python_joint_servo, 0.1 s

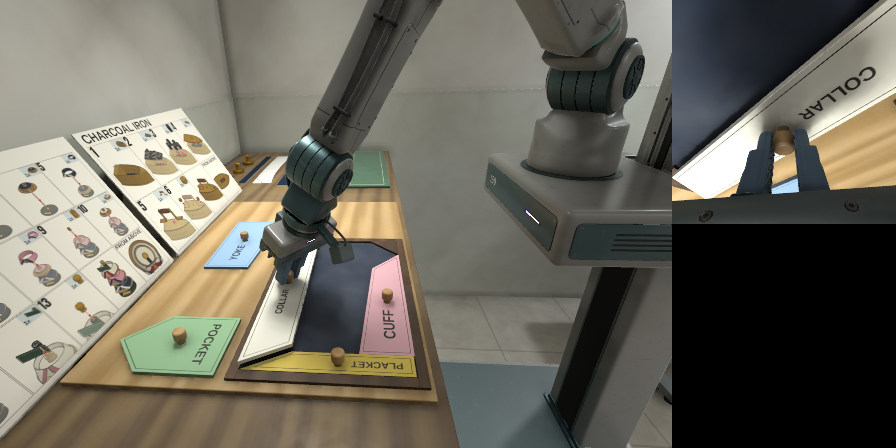R joints -42 52 -17 102 -31 20 100, 579 189 46, 33 -26 -91, 64 77 1, 17. Torso joints 585. Base. Camera 444 680 369, 9 -90 -42, -100 -9 -3
arm.servo_j([-0.725, 0.915, -0.289, 1.788, -0.541, 0.356, 1.753])
arm.gripper.move(0.017)
torso.move(0.585)
base.move(0.000, 0.000, 0.000)

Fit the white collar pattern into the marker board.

arm.servo_j([-0.709, 0.914, -0.272, 1.783, -0.536, 0.361, 1.740])
arm.gripper.move(0.000)
